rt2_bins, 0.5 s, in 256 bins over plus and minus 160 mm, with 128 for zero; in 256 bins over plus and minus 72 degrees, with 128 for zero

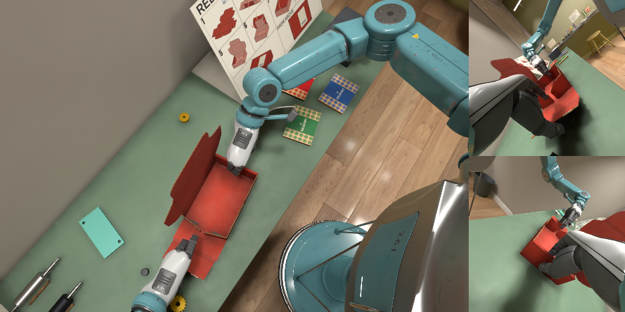R 500 -95 27, 1 14 -99, 3 99 14, 0, tips 15 43 123, 16 59 125, 7 46 62. L 515 146 41, 2 -37 -93, -5 93 -37, 41, tips 15 -8 125, 15 -85 126, 6 -44 74. Base. Camera 417 109 770, 13 -29 -95, -91 -42 0

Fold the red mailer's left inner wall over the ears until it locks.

0 128 128 128 128 128 128 254 128 128 128 128 128 128 128 128 128 127 88 156 124 123 130 145 128 128 128 128 128 128 128 128 128 128 128 128
